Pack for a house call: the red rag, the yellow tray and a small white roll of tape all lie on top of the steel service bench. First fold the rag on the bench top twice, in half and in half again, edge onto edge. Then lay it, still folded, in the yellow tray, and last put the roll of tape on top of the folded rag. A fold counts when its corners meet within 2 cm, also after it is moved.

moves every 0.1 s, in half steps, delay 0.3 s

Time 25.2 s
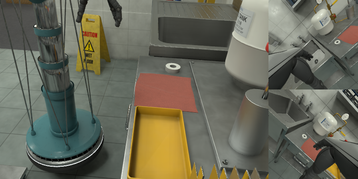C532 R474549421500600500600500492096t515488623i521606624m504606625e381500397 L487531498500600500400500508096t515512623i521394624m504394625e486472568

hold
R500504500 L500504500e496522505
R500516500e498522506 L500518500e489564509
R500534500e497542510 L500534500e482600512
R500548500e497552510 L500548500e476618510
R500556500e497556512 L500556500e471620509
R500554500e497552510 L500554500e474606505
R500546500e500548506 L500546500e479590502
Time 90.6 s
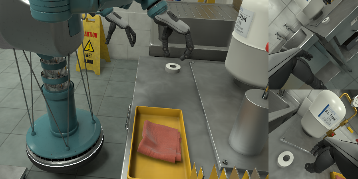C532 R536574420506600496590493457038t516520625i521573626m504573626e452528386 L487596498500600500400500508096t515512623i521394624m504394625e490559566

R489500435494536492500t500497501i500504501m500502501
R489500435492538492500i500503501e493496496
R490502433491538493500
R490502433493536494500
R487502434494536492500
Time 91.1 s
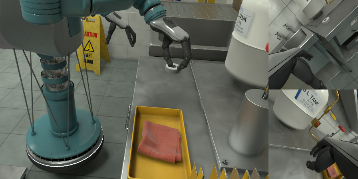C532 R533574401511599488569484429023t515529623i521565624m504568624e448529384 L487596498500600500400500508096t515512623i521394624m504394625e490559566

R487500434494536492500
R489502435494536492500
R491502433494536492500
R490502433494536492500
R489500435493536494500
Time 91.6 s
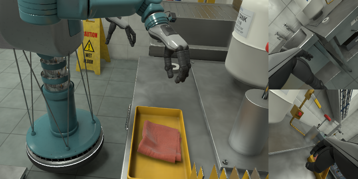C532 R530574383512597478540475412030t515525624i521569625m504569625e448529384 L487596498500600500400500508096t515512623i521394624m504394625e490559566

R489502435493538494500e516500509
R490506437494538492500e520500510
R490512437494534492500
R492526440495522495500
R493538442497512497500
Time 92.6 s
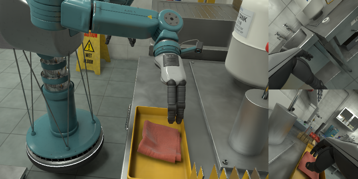C532 R525582350507594465489466407030t515525624i521569625m504569625e452533387 L487596498500600500400500508096t515512623i521394624m504394625e490559566

R499500502
hold
R499508498
R500520492
R500530492
R501532496
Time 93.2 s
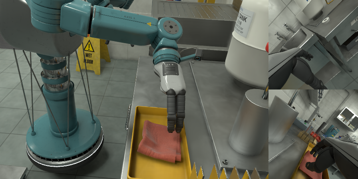C532 R525584348507593465489466407030t515525624i521569625m504569625e452534387 L487596498500600500400500508096t515512623i521394624m504394625e490559566

R501524498
R500512500
R499510498
R502510492t499496501
R503508490
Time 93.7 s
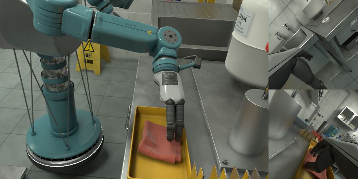C532 R525590347507593465489466407028t515526624i521569625m504569625e453536388 L487596498500600500400500508096t515512623i521394624m504394625e490559566

R503508488t499495502
R503510488t499494502
R503510488
R501510490t500493501
hold
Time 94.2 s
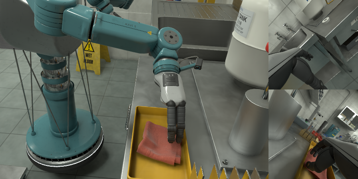C532 R526590345508593465489466407027t515527624i521569625m504569625e454536389 L487596498500600500400500508096t515512623i521394624m504394625e490559566

R499504496
R499488498t501494501
R499468502
R501446513e496472491
R501442534t500502500
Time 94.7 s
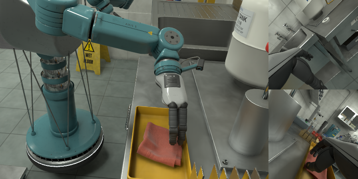C532 R526589344508594466489466406029t515525624i521569625m504569625e454536389 L487596498500600500400500508096t515512623i521394624m504394625e490559566

R502456561t500504499
R503472578
R504478576
R503482563
R501488550
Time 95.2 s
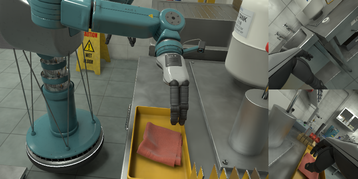C532 R526579350508593465489466407033t515522625i521569625m504569625e453532387 L487596498500600500400500508096t515512623i521394624m504394625e490559566

R501492534
hold
hold
hold
R500500494499492502500t500497500i500503500m500503500
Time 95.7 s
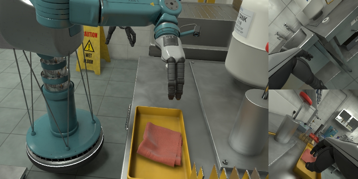C532 R527574365507593465489466407030t515524624i521569625m504569625e455532388 L487596498500600500400500508096t515512623i521394624m504394625e490559566

R501500490499484502500t500492500i500509500m500509500
R498502485499476502500t500491500i500510500m500509500
R499502481499470502500i500507500
R500502477499466504500
R501500475499462504500
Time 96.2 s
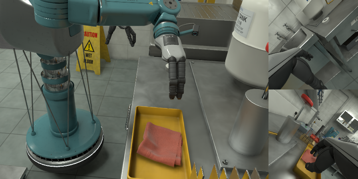C532 R527574365508593465493466406034t515523624i521571625m504571625e453531387 L487596498500600500400500508096t515512623i521394624m504394625e490559566

R499500475499462502500
R499500475501462502500
R501500475501462502500
R501500475499462504500
R501502475499462504500
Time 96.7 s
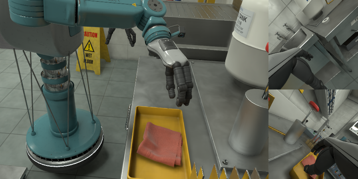C532 R527574359516593468524465409050t515515624i521579626m504579625e442529382 L487596498500600500400500508096t515512623i521394624m504394625e490559566

R501502475499462502500
R501500473501460502500
R501500473501460502500
R501500475499462502500
R501502475499462502500
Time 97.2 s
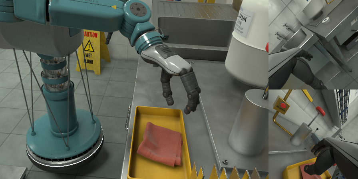C532 R528575354522594474552466421050t515515624i521579626m504579625e431526378 L487596498500600500400500508096t515512623i521394624m504394625e490559566

R501502475499462504500
R501502475499462504500
R501502480499462504500
R501504480501462504500
R501506482501462502500
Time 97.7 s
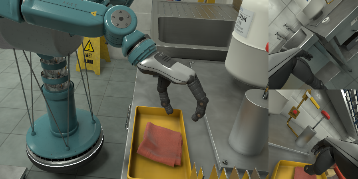C532 R528575347527595484579468447050t515515624i521579626m504579625e425524377 L487596498500600500400500508096t515512623i521394624m504394625e490559566

R502510484499464502500
R502532484498476499500e526510505
R504554487
R501556490
R501548498
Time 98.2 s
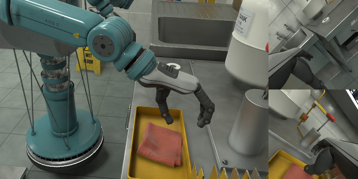C532 R529576342528596493592471475050t515515624i521579626m504579625e427525377 L487596498500600500400500508096t515512623i521394624m504394625e490559566

R499536502
R499528502
R498516499
hold
R502512501
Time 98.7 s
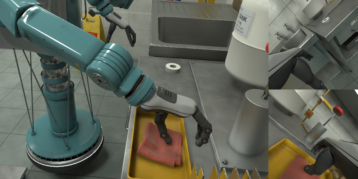C532 R529589340529596494593470480050t515515624i521579626m504579625e432529379 L487596498500600500400500508096t515512623i521394624m504394625e490559566

Rt499497501
hold
R501510502t498496501
R501504502t498495500
R502500501
R501500496
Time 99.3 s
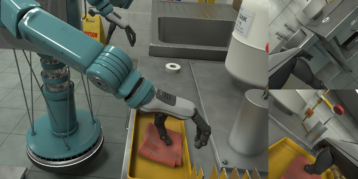C532 R529589340529596494593470479048t516517624i521579626m504579625e433530379 L487596498500600500400500508096t515512623i521394624m504394625e490559566

R498502493t499496500
R498502493
R497502495
R499502498
hold
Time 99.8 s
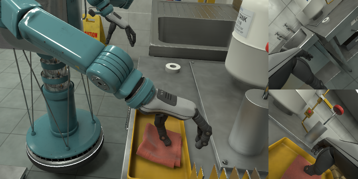C532 R529589339529596494593471479051t515514624i521579626m504579625e433530379 L487596498500600500400500508096t515512623i521394624m504394625e490559566

hold
R500500500t499499500
R500498500
R499498496
R498498493
R498500493t500501500
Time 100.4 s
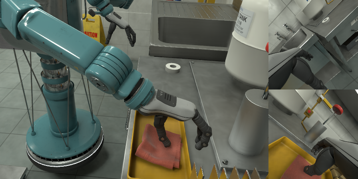C532 R529589338529596494593471480051t515513624i521579626m504579625e433530379 L487596498500600500400500508096t515512623i521394624m504394625e490559566

R500500494t501502500
hold
hold
hold
R500498500
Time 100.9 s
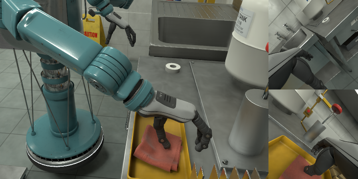C532 R528588337529596494593471480051t515514624i521579626m504579625e433531379 L487596498500600500400500508096t515512623i521394624m504394625e490559566

hold
R499498498
R497498495
R498500493
R499500496
hold
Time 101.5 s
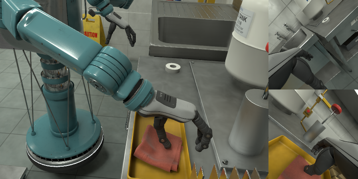C532 R528588337529596494593470480050t515514624i521579626m504579625e433530379 L487596498500600500400500508096t515512623i521394624m504394625e490559566

hold
R499476498t500503500i500497500m500497500
R498456499500502500500i500498500m500499500
R498460501502512501500t501514498i500491499m500495499
R498478506506524502500t500503500i500497500m500497500
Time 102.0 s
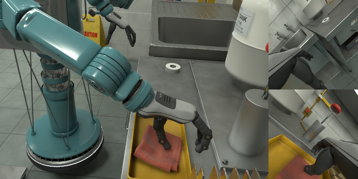C532 R528588336529596494593471480050t515514624i521579626m504579625e434531379 L487596498500600500400500508096t515512623i521394624m504394625e490559566

R499492504508532500500t501510498i500492499m500495499
R499498504509536498500t499496501i500502501m500500501
R499500504509538498500i500502500
R499500504508538500500
R499500502508540500500t500498500
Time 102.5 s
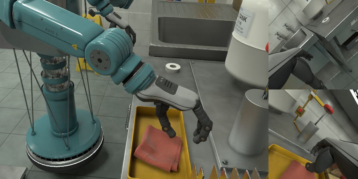C532 R527581336527596492588472462033t516524623i521571625m504573625e430525378 L487596498500600500400500508096t515512623i521394624m504394625e490559566

R498500499509540498500
R498500499509540498500
R499502502508538500500
R499504504508538500500
R499504504508538500500e522498504
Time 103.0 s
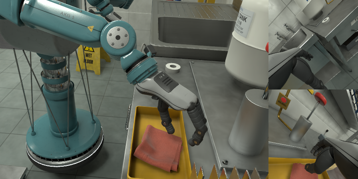C532 R527581337525596491570476433040t515519624i521574625m504575626e429525378 L487596498500600500400500508096t515512623i521394624m504394625e490559566

R499502504509538498500
R499502504509538498500
R498504501508540500500
R499504502508538500500
R499504502508538500500
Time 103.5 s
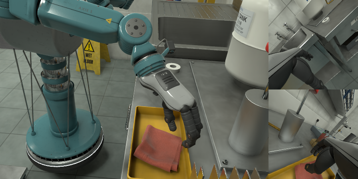C532 R526581338522597490543482411040t515519624i521574625m504575626e434525379 L487596498500600500400500508096t515512623i521394624m504394625e490559566

R499504502508538500500
R499504504508538500500
R499504504508536500500
R499508502506532502500
R501514502504524501500
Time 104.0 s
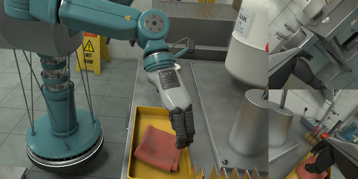C532 R526583338519598491509489401040t515519624i521574625m504575626e442526381 L487596498500600500400500508096t515512623i521394624m504394625e490559566

R503526503502514501500
R504534501
R504534499
R501528498
R500516500
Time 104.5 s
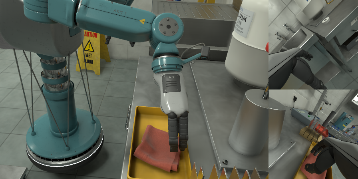C532 R526586339516598491488493401040t515519624i521574625m504575626e450528385 L487596498500600500400500508096t515512623i521394624m504394625e490559566

hold
Rm500500499
R500504500
hold
R501504498502500501500t500504500i500496500m500496500
R499504496504500499500
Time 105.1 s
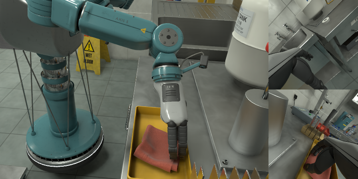C532 R526591339517598491488493401040t515520624i521574625m504575625e452531386 L487596498500600500400500508096t515512623i521394624m504394625e490559566

R500504494i500496500
R500504494t500503500i500496500m500496500
R499504496t500504499m499500500
R499504496t501517496i500490497m500496499
R499504496t502528491i499483495m500491498
Rt503527490i499483494m500491498
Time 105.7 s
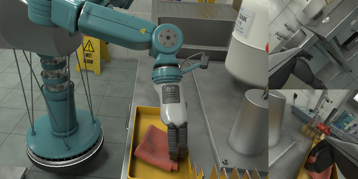C532 R526591338517598493488495401032t515523624i521569625m505570625e452531386 L487596498500600500400500508096t515512623i521394624m504394625e490559566

Rt501514495i500490497m500493499
Rt500504499i500495499m500497500
Rt500499501i500497500m500499501
Rt499497502i500499500m500500501
Rt499496503i500499501
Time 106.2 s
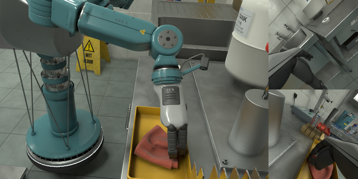C532 R526591337517598493488495401002t517543619i520558622m504562623e452531387 L487596498500600500400500508096t515512623i521394624m504394625e490559566

Rt499495502i500501501m500501501
hold
Rt499496502i500501501m500500502
Ri500501501
Rt500496501i500502500m500502501
Rt500493501i500506501m500506501
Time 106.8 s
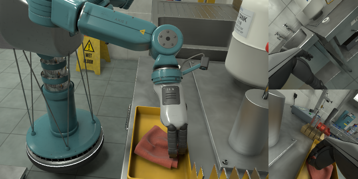C532 R526591337517598493488495401007t516538622i521558624m504561623e452531387 L487596498500600500400500508096t515512623i521394624m504394625e490559566

R501504502t500488501i500510501m500509501
Rt500488500i500510500m500510501
R499504502t499489500m500509501
R499504502t499491500m500507501
R499504502m500506501
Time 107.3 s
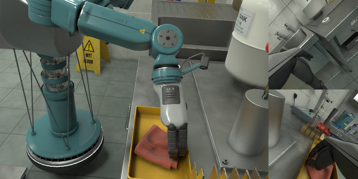C532 R526591337517598493488495401018t516531624i521565626m504564624e452531386 L487596498500600500400500508096t515512623i521394624m504394625e490559566

Rt499495500
hold
Rt500503500i500499500m500501500
Rt501512499i500495499m500498500
Rt501520496i500490498m500495499
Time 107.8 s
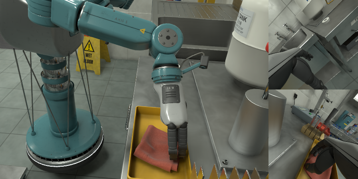C532 R526591338517598493488495401036t515521624i521571625m504572625e452531386 L487596498500600500400500508096t515512623i521394624m504394625e490559566

Rt502521495i500488497m500493499
Rt501511498i500493499
Rt500500501i500499501
Rt499495502i500502501m500499501
Rt499494502i500502501
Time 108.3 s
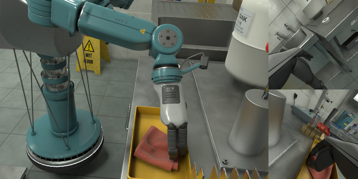C532 R526591338517598493488495401018t516534622i521564624m504569624e452531386 L487596498500600500400500508096t515512623i521394624m504394625e490559566

Rt499495502i500502501
Rt499495502i500502501m500500501
hold
Rt500497501
hold
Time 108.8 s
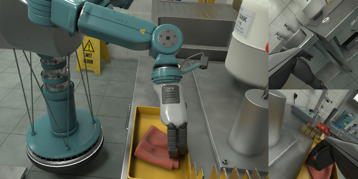C532 R526591338517598493488495401012t516536622i521561624m505565624e452531386 L487596498500600500400500508096t515512623i521394624m504394625e490559566

R500500500t500496501i500503501m500502501
R500498500t500491501i500508501m500506501e504490499
R500496500t499487501i500511501m500510501e502490499
R500492500t499488500i500509500m500510501
R500492500
R502492501
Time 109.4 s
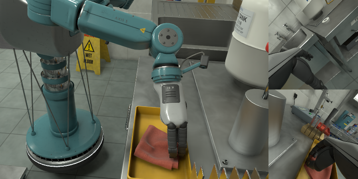C532 R526591338517598493488495401025t516528624i521568626m505568625e452530386 L487596498500600500400500508096t515512623i521394624m504394625e490559566

R502490501
R500486500m500499500
R498476499
R497466503498500501500
R499458520495500503500
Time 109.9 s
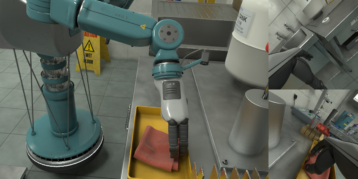C532 R526589338517598493488495401042t515518624i521575625m504576626e452529386 L487596498500600500400500508096t515512623i521394624m504394625e490559566

R500456539491500504500
R503464565486500506500
R504476584483500508500
R506484591483500510500
R504488582485498508500
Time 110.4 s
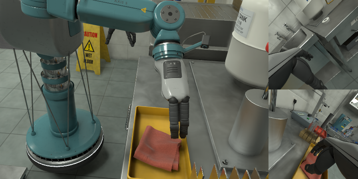C532 R526580342516598490488491401042t515518624i521575625m504575626e449526384 L487596498500600500400500508096t515512623i521394624m504394625e490559566

R505490566488498507500e522496512
R503494549490500506500e520494512
R504496530
R501500513
hold
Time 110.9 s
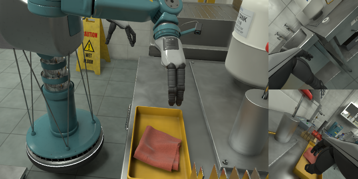C532 R526575363509596475490476404042t515518624i521575625m504575626e452525386 L487595498500600500400500508096t515512623i521394624m504394625e490559566

hold
hold
R499504487496504501500t501504500i500495500m500495500
R497508474494508500500t501510500i500490500m500489500
R496512464489510501500t500511500i500488500m500487500
R495514457487512501500t500511500i500489500m500492500
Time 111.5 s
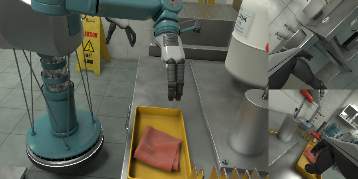C532 R527575366508596473490474404042t515518624i521575625m504575626e454525387 L487596498500600500400500508096t515512623i521394624m504394625e490559566

R494516453487512501500t500508500i500494499m500494499
R495518449485514500500t500503500i500496499
R495518445483516502500t500503500i500499500
R493520444483516502500t500504498i500496499m500498499
R494520453485514500500t500501500i500500501m499500500
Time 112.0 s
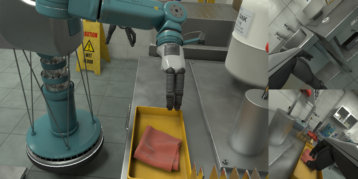C532 R525577356505593464481466408015t515532624i521561625m505562626e456527389 L487596498500600500400500508096t515512623i521394624m504394625e490559566

R497522466487510501500t500505499i500497499m500499500
R498522477487506501500t501511497i500493498m500496499
R499524487489504501500t500499500i500499500m500500501
R500524494493502502500t499495502i500504501
R501524498495502503500t499493502
